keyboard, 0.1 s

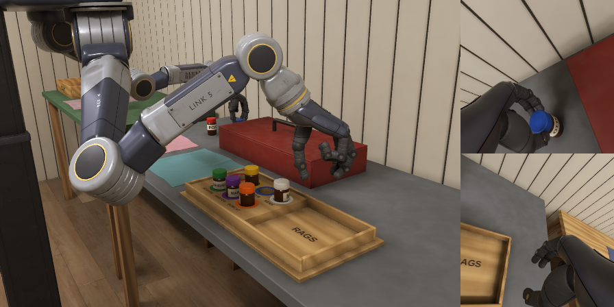R 150 272 702, 0 100 0, 98 0 18, 42, tips 15 18 124, 24 76 125, 6 76 125, -10 40 66, -21 39 60. L 18 408 1640, -1 100 0, -68 0 -74, 29, tips 15 -25 124, 24 -69 125, 6 -69 125, -10 -40 59, -21 -39 54. Base. Camera 474, -1 32 95, 100 4 0

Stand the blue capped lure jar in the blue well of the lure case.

L> r10 s2 x15
